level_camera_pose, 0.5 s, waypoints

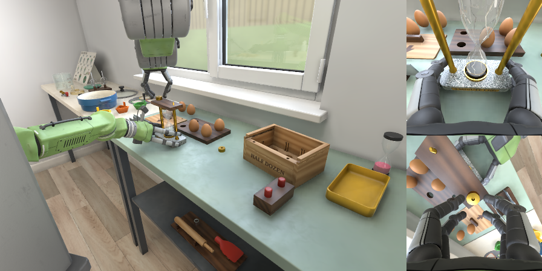R -184 212 849, 0 100 0, -100 0 -9, 33, tips 19 -24 147, 18 25 146, -18 24 147, -18 -24 147. L -160 360 792, 66 42 62, 69 0 -73, 103, tips 18 64 149, 18 -55 151, -18 -72 146, -18 80 143. Base. Camera 390, -2 43 90, 100 4 0
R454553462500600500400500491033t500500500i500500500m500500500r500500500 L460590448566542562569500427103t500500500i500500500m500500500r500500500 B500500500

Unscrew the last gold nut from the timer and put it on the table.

R454554462500600500400500491022t500506500i500495500m500495500r500506500 L460590448566542562569500427087t500494501i500520501m500529506r500465509
